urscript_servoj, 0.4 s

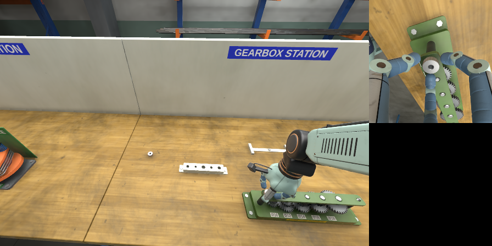R joints 13 -4 133 3 43 32, 291 -68 125, 0 0 -100, 69 -73 0, 35, tips 0 -26 147, 22 13 147, -22 12 146. Torso joints 250. Base. Camera 58 215 646, 75 4 -66, 6 -100 0
servoj([0.2249, -0.0764, 2.3135, 0.0479, 0.7554, 0.5582])
rq_move(192)
set_thumb([0.000, -0.026, 0.147])
set_index([0.022, 0.013, 0.147])
set_middle([-0.022, 0.012, 0.146])
set_torso([0.250])
set_base([0.000, 0.000, 0.0000])

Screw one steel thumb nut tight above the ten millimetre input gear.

servoj([0.2246, -0.0768, 2.3141, 0.0464, 0.7538, 0.0367])
set_middle([-0.021, 0.012, 0.146])
set_base([0.000, 0.000, 0.0001])
